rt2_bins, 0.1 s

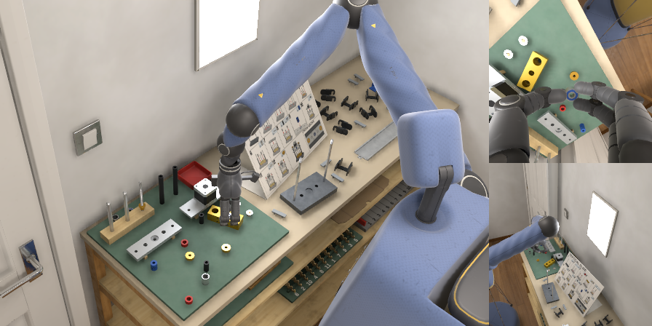R 590 23 992, -7 7 -100, -76 64 10, 10, tips 0 -18 158, 15 15 161, -15 15 160. Base. Camera -219 916 2334, 47 -56 -68, -73 -69 6

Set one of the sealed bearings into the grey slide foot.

0 126 112 138 128 128 128 255 128 128 128 128 128 128 128 128 128 128 128 128
